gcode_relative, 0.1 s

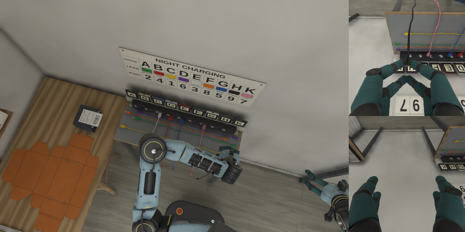R 391 -350 1229, 57 0 -82, 0 100 0, 112, tips 19 -66 131, 19 66 131, -19 66 131, -19 -66 131. L 443 -4 1067, 53 0 -85, 0 100 0, 9, tips 18 13 131, 19 -13 130, -19 -5 130, -19 5 130. Base. Camera 150 156 2227, 32 9 -94, 27 -96 0

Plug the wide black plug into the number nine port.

T2 G91 G1 X7.9 Y-0.1 Z-19.2 A0.1 B-1.6 C0.0 S0.0
